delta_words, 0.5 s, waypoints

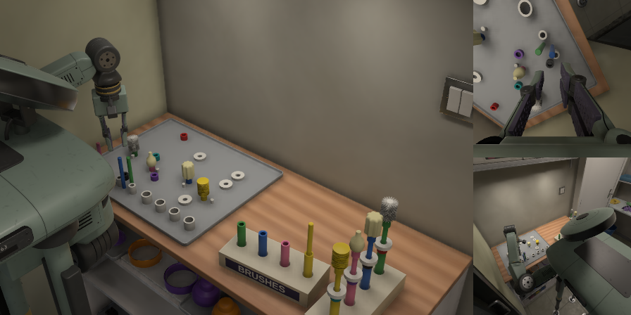R -333 851 1322, 1 100 0, -97 0 -24, 25. Base. Camera 993, -1 57 82, 100 2 0

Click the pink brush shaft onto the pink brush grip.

R left 63 down 6 away 45 tipaway 0 B500500500
